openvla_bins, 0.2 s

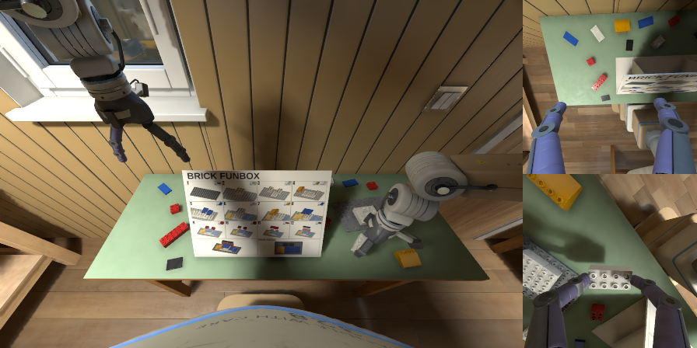R 317 216 545, 0 67 74, -68 55 -49, 57, tips 0 -37 146, 0 37 146. L -254 -40 409, 0 67 74, 100 0 0, 126, tips 0 75 146, 0 -74 147. Base. Head 0 48. Camera 622, 0 -67 -74

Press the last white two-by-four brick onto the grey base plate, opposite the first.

158 105 144 128 98 95 85 128 128 128 128 128 128 128 128 128 128 128 128 255 128 128 128 128 128 128 128 128 128 128 128
